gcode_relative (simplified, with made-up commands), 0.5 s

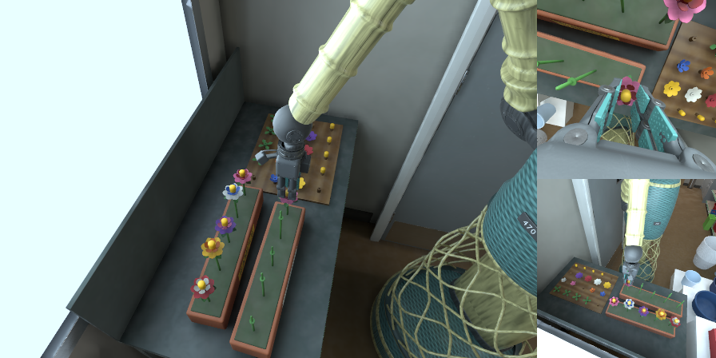R 644 -298 203, 1 0 -100, -48 -88 -1, 27. Base. Camera 808 222 912, -13 -62 -78, -97 22 -2

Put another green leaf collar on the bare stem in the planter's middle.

G91 G1 X-1.0 Y-60.9 Z17.4 A0.0 B-0.1 C-1.3 S54.2
